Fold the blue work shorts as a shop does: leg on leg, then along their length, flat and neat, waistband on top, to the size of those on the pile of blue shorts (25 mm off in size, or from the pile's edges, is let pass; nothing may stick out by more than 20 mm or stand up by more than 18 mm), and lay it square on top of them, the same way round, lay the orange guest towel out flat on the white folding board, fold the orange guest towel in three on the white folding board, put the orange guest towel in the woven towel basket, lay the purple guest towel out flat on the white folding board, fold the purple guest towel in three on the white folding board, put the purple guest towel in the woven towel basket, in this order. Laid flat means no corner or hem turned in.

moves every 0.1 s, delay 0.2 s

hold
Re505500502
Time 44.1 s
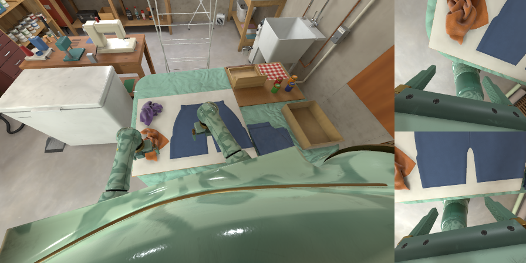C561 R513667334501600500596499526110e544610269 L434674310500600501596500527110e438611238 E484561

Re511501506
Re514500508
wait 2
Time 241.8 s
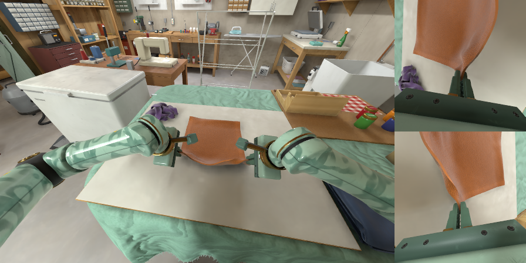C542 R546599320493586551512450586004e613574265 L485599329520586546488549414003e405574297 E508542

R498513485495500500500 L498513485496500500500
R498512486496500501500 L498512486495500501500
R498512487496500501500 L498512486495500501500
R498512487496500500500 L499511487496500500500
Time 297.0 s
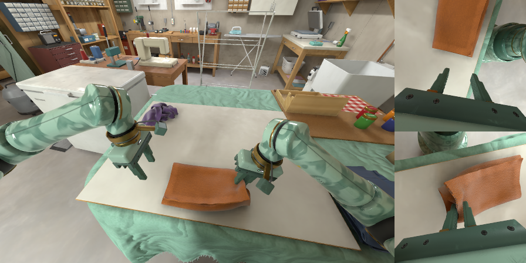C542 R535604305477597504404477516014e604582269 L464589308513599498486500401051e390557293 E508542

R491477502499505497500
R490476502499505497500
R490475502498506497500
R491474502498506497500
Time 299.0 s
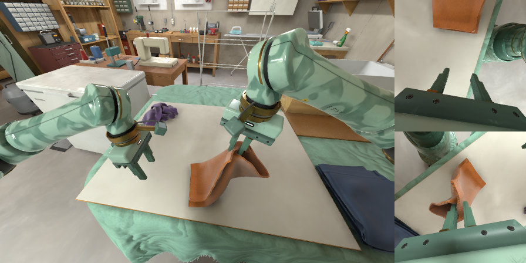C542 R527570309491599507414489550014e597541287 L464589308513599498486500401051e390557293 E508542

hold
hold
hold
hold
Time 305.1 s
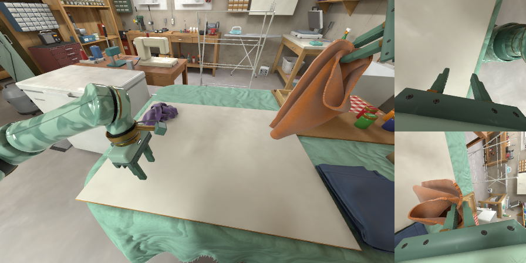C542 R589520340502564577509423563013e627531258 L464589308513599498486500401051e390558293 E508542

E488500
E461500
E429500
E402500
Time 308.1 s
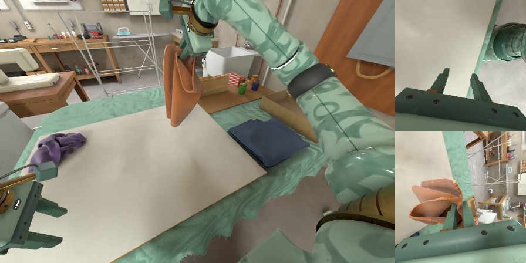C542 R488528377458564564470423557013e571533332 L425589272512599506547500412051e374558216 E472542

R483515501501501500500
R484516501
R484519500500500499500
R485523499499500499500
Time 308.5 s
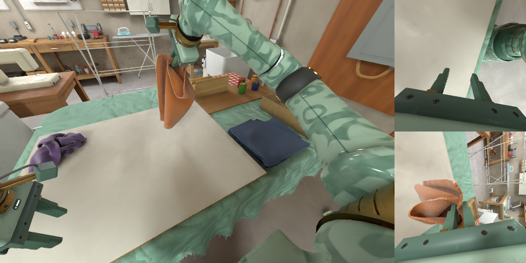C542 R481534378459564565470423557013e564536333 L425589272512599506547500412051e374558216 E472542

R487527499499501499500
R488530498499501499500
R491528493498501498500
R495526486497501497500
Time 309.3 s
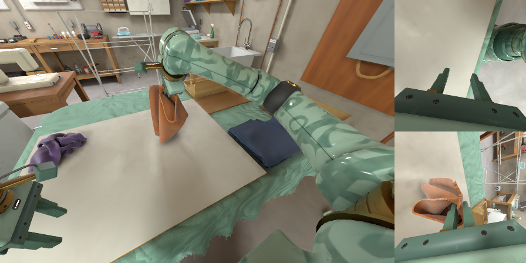C542 R472557371465570562467429562013e558545333 L425589271512599506547500412051e374558216 E472542

R510522469494501496500e505506499
R510523470494500496500
R510523471494500497500
R510523472494500497500
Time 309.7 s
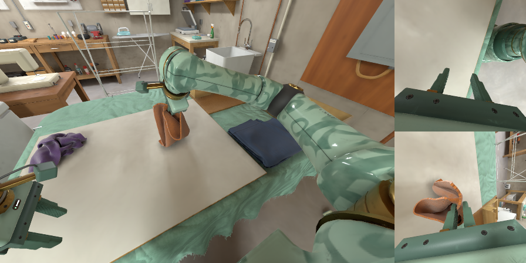C542 R476566358470576557464435567013e561547333 L425589271512599506547500412051e374558215 E472542

R510523473494500497500
R509524474494500497500
R509524476495500497500
R508524478495500497500
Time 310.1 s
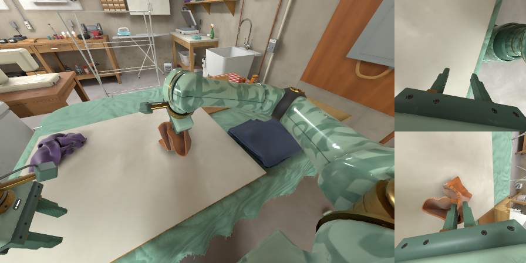C542 R481578345474583550462444573013e564549333 L425589272512599506547500412051e374558216 E472542

R507523479496500497500
R507522480496500498500
R507522481496500498500
R506522482496500498500
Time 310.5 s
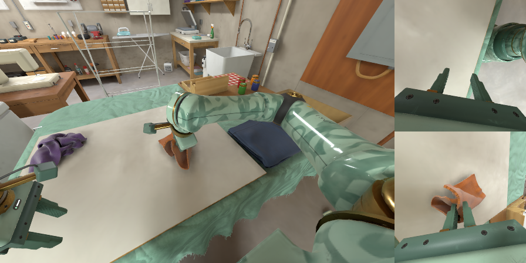C542 R484588336477586545460450576013e565552332 L425589272512599506547500412051e374558216 E472542

R506521483496499498500
R505518486
R503510492498500499500
hold
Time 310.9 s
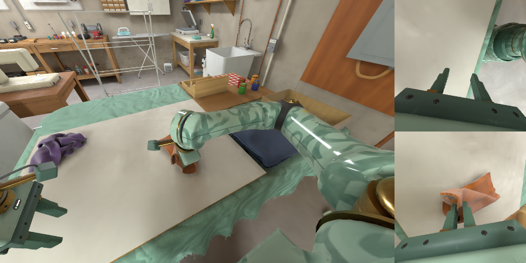C542 R486598328479590539458455579013e565557331 L425589272512599506547500412051e374558216 E472542

hold
hold
hold
R501501497
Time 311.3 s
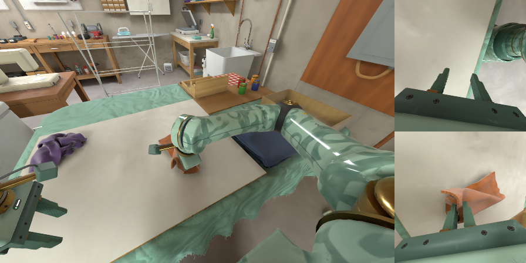C542 R487600326480590538458457580013e565558331 L425589272512599506547500412051e374558216 E472542

R502503494
R504504492499500499500
R504505491
R505507489498500499500
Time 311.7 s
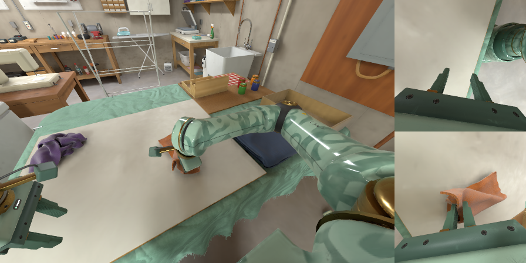C542 R487601325480590538458457580013e565558331 L425589272512599506547500412051e374558216 E472542

R506508487498500499500
R507510485497500499500
R507512483497500499500
R508513482498500499500
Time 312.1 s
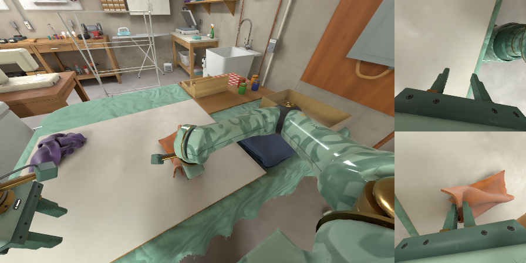C542 R490605320481592535457460581013e565559331 L425589272512599506547500412051e374558216 E472542

R508514482498500499500e500512497
R508514483498500498500e500513496
R507514484e500511497
R507512486498500499500
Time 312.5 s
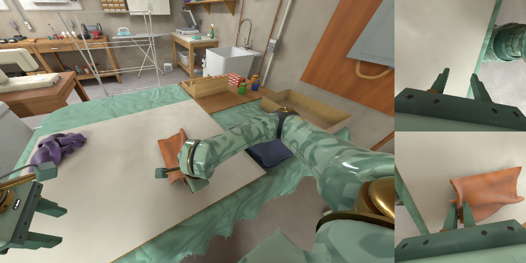C542 R493611312483593532457464583013e566563330 L425589272512599506547500412051e374558216 E472542

R507511488
R505509490498500499500
R504507491498500499500
R504505492498500499500
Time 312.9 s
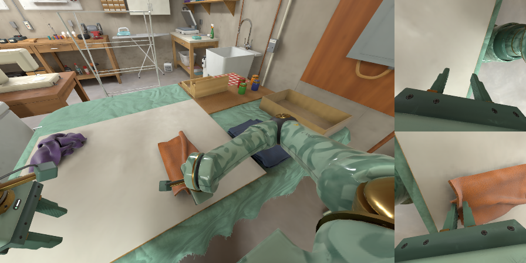C542 R496616307484594530456466583013e566568328 L425589272512599506547500412051e374558216 E472542

R503504494
R502502497
hold
hold
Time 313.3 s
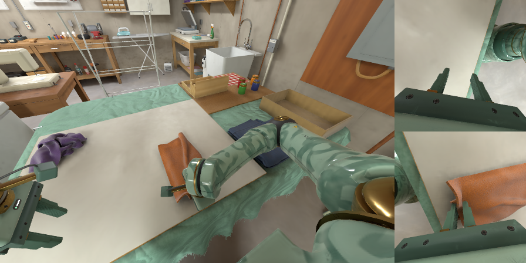C542 R497619304485595528456468584013e566569327 L425589272512599506547500412051e374558216 E472542

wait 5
R500500499499500499504
R501501499498500499510
R501501498498500500503
R501501498499500500503
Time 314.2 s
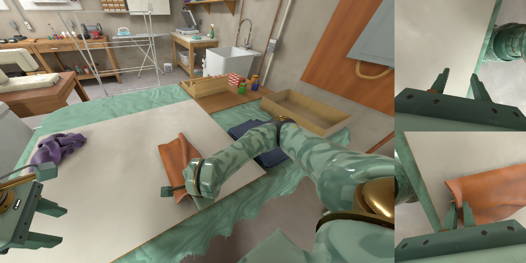C542 R497619303486595527456470584023e566569327 L425589272512599506547500412051e374558216 E472542

R501500498499500499500
R501500498499500499503
R502499497497499498500
R504497495495499497504
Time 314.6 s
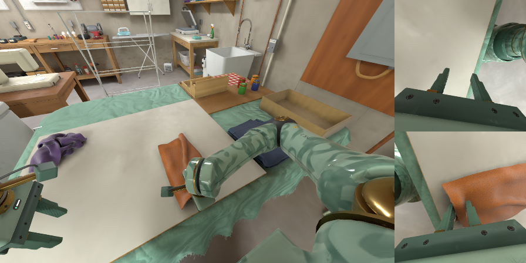C542 R498619303487596525456472585029e566569327 L425589272512599506547500412051e374558216 E472542

R505495493495500497500
R505494492495500497503
R504492494495500497500
R504490495494500498500
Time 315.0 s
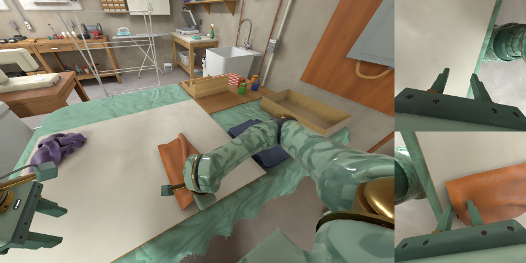C542 R499618300490598519454479586036e566568328 L425589272512599506547500412051e374558216 E472542

R504488498494500499500
R504484501495500499505
R506480503495500499500
R508478506495500500503
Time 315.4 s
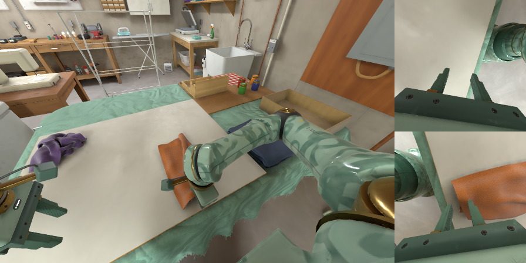C542 R501614299493599511454487588036e567564329 L425589272512599506547500412051e374558216 E472542

R509478507495500500500
R510479508495500500500
R511480511
R512483513498500501500
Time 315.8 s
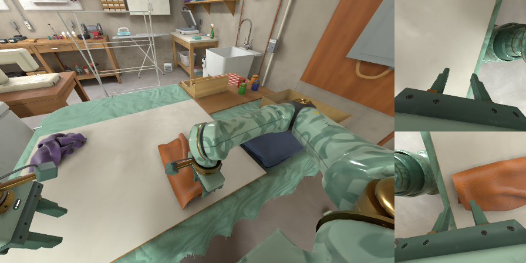C542 R504604302493600502454495588044e573556330 L425589272512599506547500412051e374558216 E472542

R514485516498500501500
R515485519498500501503
R517485522498500502500
R519486525498500502505
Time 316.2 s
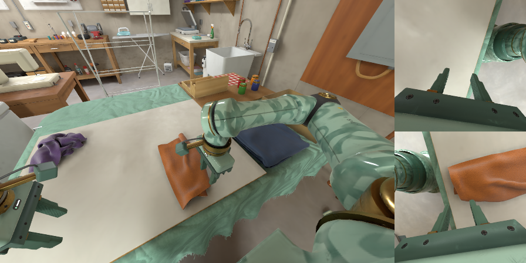C542 R509597307492600499454497589044e583551328 L425589272512599506547500412051e374558216 E472542

R520487527
R521488530499500501500
R522489532498500501500
R522490531498500501500
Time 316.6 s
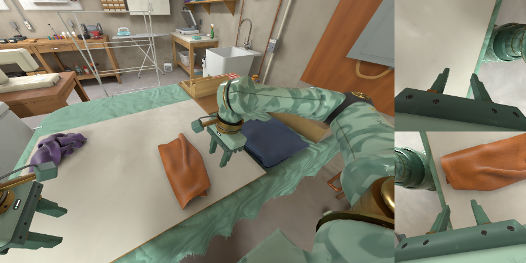C542 R519590320489599496454498589049e595547323 L425589272512599506547500412051e374558216 E472542

R514494519
R505498506
hold
hold
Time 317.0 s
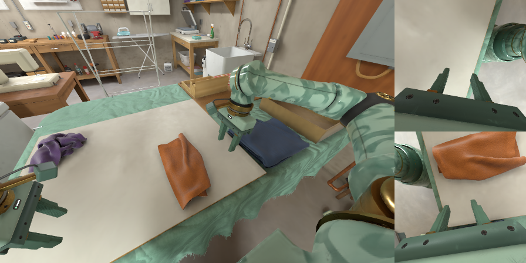C542 R526587330487599493453500588049e602545318 L425589272512599506547500412051e374558215 E472542

R497500501501498500500 L504500501500498500500
R494500502501496499500 L506500502500496500500
R492500503501495498500 L507499503500495499500
R491500503501495498500 L508499503500495499500
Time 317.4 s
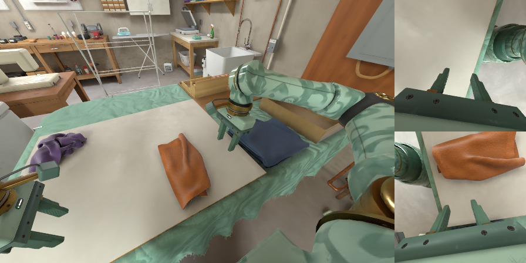C542 R525587331488599494452499587049e602545318 L426590272512599506548500413051e374558216 E472542

R491500503501495499500 L509500503500495500500
R491499503501494499500 L510500503500494500500
R489499504501492498500 L512499504500493499500
R487500505501492497500 L512499505500492499500
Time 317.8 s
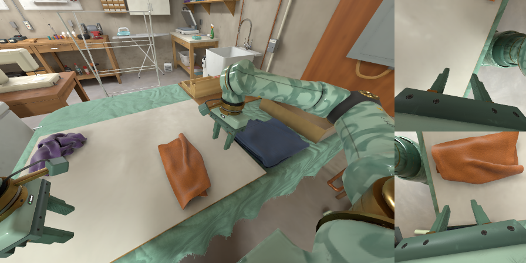C542 R522587332491599494446500584049e597546322 L429590273512599507554499416051e375557219 E472542

R486500505502491497500e480505510 L513500505500491499500
R485500505502490497500 L515500505500490499500
R483500506502489497500 L517500506500489498500
R481500507502488497500 L518500507500488498497
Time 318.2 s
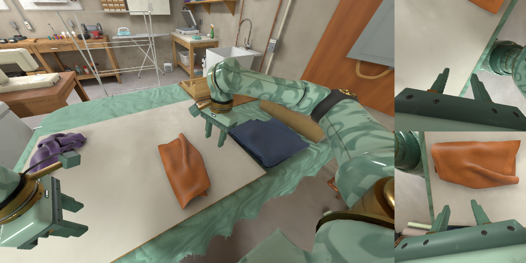C542 R516587335496600495434501575049e589547326 L435590276512599508566498425051e376556224 E472542

R480500507503487496500 L520500507500487499500e508501518
R479500507503486496500 L521500508500486499500
R477500507503485496500 L521500508500486498500
R476501507503485496500 L521501508500485498500
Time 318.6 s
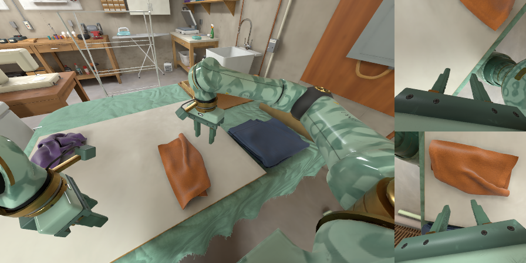C542 R507587338503600498421503561049e577547330 L443590279513599510579496439048e379556232 E472542

R475501507503484496500 L522501508500484498500
R475501507503483496500 L523501509500484498500
R475501507503483495500 L523501509500483498500
R475502507503483495500 L523502508500483497500e514499519
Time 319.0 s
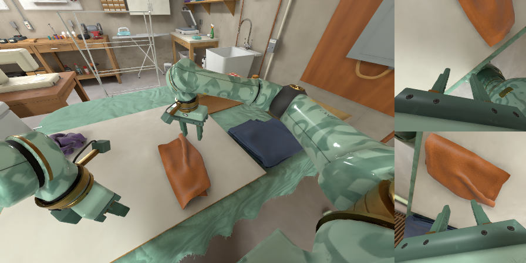C542 R496588342509600503409507540049e563547333 L453591283512598513591494460048e384554241 E472542

R474503506502483495500e468497499 L523503507500484496500e514503517
R474505505502484494500e468495497 L522505507499484496500
R476506506502484494500e469500495 L521506507499484496500
R477508505502484495497e472504494 L521508507499485496500
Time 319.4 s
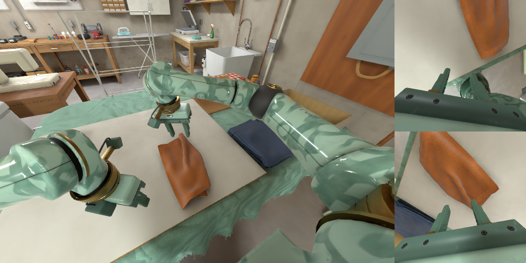C542 R485589345517598509402515515049e548547333 L463592286513598515598489484048e390553250 E472542

R477510504502485496500 L520509507500485496500
R479510504502486496500 L518510506500486497500
R480510504501487496500e476508492 L516510505499487497500
R482510503501488496500e479504492 L515509504499488497500
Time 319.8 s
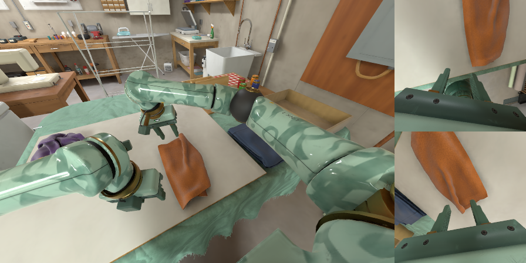C542 R475593347521596515403522495046e535548330 L471596290514598517599484505048e396555256 E472542

R483510503502488496500e481505492 L514509504500489497500
R484509502502489497500e482509491 L513509504500490497500
R486508502501491498500 L511508503500491498500
R488507502501492498500 L509507503500493498500
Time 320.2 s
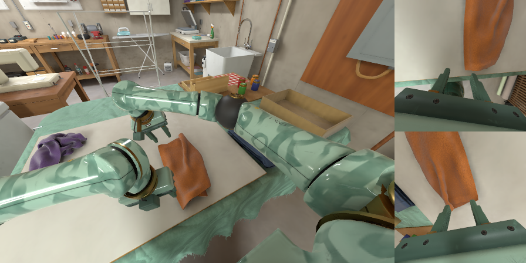C542 R466598349525594522408530475046e525550327 L479600292515597518594480526048e401557260 E472542

R489507501501493498500 L509507502500493498500
R490506501501493498500 L508506502500494498500
R492505501501494498500 L507505502500495499500
R493505500501495498500 L506504502500495499500
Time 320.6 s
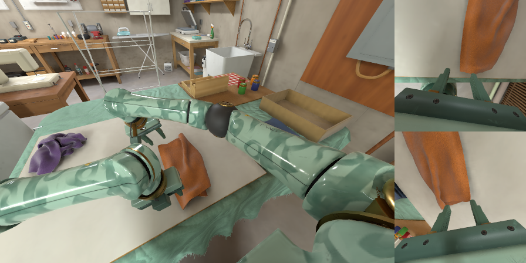C542 R461601350526593526413534464046e518554323 L483604293516597520590478537048e405560261 E472542

R493504500501495499500 L505504501500495499500
R493504500501496499500 L505504501500496499500
L503502500500498499500
R499500500500499500500
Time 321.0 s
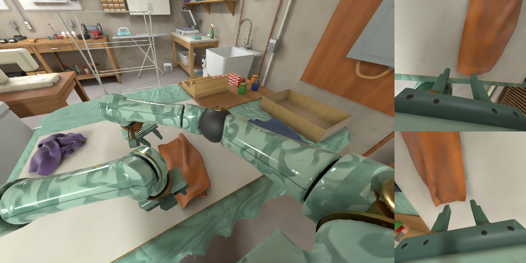C542 R457603350526592529417537458046e514556320 L485606294516597520587476544048e407561263 E472542

hold
hold
R501501500 L501501500499500501497
R501503500500500500497 L502503500499500501496
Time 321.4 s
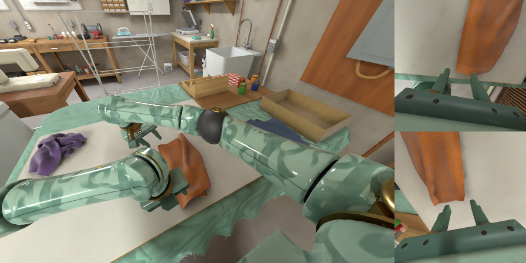C542 R457604350526592529418537457046e513556319 L485606294516596521586476545048e408562263 E472542

R502504501 L503505500499500501500
R502505501500500501500 L504506500499500502497
R502508501 L505508500499500503500
R502510501499500501495 L505510500499500503497
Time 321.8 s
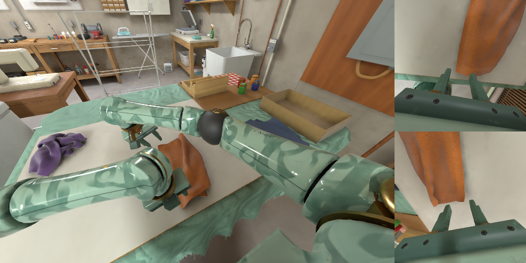C542 R457606351526592529418537457043e513557319 L486608295515597519586478545041e409562263 E472542

R503511501499500501500 L504511499498500503500e510507503
R503511502500500502500 L504512500498500504500
R503512502499500502500 L503513500499500504500
R504512502 L502514500499500503500
